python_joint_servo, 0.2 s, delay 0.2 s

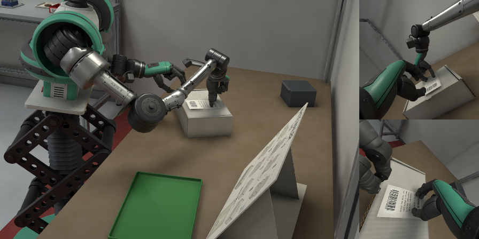R joints 58 20 -49 90 68 -77 -29, 510 26 95, 2 1 -100, 20 98 1, 33, tips 15 23 125, 24 72 126, 6 72 126, -10 40 66, -22 39 60. L joints 27 19 -73 136 -53 -100 60, 380 4 152, 64 9 -76, -76 -8 -65, 26, tips 15 -26 124, 24 -67 126, 6 -67 125, -10 -40 66, -21 -40 59. Torso joints 240. Base. Camera 294 -1463 748, 6 90 -44, 100 -5 4
right.servo_j([1.012, 0.352, -0.850, 1.566, 1.188, -1.340, -0.506])
right.gripper.move(0.033)
right.move_thumb(0.015, 0.023, 0.125)
right.move_index(0.024, 0.072, 0.126)
right.move_middle(0.006, 0.072, 0.126)
right.move_ring(-0.010, 0.040, 0.066)
right.move_little(-0.022, 0.039, 0.060)
left.servo_j([0.463, 0.332, -1.276, 2.370, -0.930, -1.745, 1.054])
left.gripper.move(0.026)
left.move_thumb(0.015, -0.026, 0.124)
left.move_index(0.024, -0.067, 0.126)
left.move_middle(0.006, -0.067, 0.125)
left.move_ring(-0.010, -0.040, 0.066)
left.move_little(-0.021, -0.040, 0.059)
torso.move(0.240)
base.move(0.000, 0.000, 0.000)

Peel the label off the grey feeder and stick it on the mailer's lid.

right.servo_j([1.001, 0.349, -0.860, 1.546, 1.184, -1.332, -0.520])
right.gripper.move(0.036)
right.move_thumb(0.015, 0.022, 0.125)
right.move_index(0.023, 0.071, 0.125)
right.move_middle(0.007, 0.076, 0.127)
right.move_little(-0.021, 0.039, 0.060)
left.servo_j([0.466, 0.335, -1.264, 2.367, -0.917, -1.737, 1.056])
left.move_thumb(0.015, -0.026, 0.125)
